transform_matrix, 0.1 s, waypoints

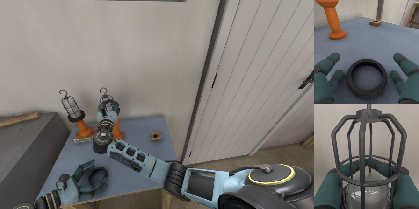R 663 -60 215, 94 -32 5, -32 -95 1, 0, tips 18 -5 129, 19 7 129, -19 6 129, -19 -6 129. L 445 81 32, 33 -88 -34, -94 -35 0, 93, tips 19 55 131, 19 -55 131, -19 -54 132, -19 54 131. Base. Camera 129 -40 580, 69 -38 -61, -48 -88 0
right matrix: -0.042 -0.325 0.945 0.663 0.027 -0.946 -0.324 -0.060 0.999 0.012 0.048 0.215; gripper: 0.000; thumb: 0.018 -0.005 0.129; index: 0.019 0.007 0.129; middle: -0.019 0.006 0.129; ring: -0.019 -0.006 0.129
left matrix: 0.123 -0.937 0.326 0.445 -0.319 -0.348 -0.881 0.081 0.940 0.004 -0.342 0.032; gripper: 0.093; thumb: 0.019 0.055 0.131; index: 0.019 -0.055 0.131; middle: -0.019 -0.054 0.132; ring: -0.019 0.054 0.131
base: 0.000 0.000 0.000

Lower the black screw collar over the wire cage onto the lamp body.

right matrix: -0.040 -0.325 0.945 0.663 0.026 -0.946 -0.324 -0.060 0.999 0.012 0.047 0.213; thumb: 0.018 0.000 0.127; index: 0.019 -0.001 0.125; middle: -0.019 -0.002 0.125; ring: -0.019 0.002 0.125
left matrix: 0.118 -0.936 0.332 0.446 -0.317 -0.352 -0.881 0.080 0.941 -0.001 -0.338 0.032; thumb: 0.019 0.055 0.130; index: 0.019 -0.055 0.130; middle: -0.019 -0.055 0.131; ring: -0.019 0.055 0.131
